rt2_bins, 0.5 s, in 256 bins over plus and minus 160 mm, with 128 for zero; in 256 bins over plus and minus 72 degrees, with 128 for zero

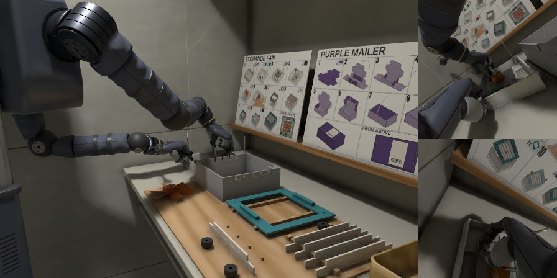R 659 -205 838, -5 7 -100, 57 -82 -8, 18, tips 15 30 124, 24 64 125, 6 62 125, -10 41 57, -22 41 52. L 522 -137 823, 47 -19 -86, -81 29 -50, 0, tips 13 -51 119, 16 -62 124, 7 -45 63, -10 -43 56, -22 -42 51. Base. Camera -427 -875 1189, 81 54 -22, 55 -83 -3

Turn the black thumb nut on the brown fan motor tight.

0 129 128 129 128 128 190 190 126 119 130 128 134 129 128 133 129 128 128 129 128 128 129 128 128 128 128 128 128 255 128 128 128 128 128 128 128 128 128 128 128 128 128 128 128 128 128 128
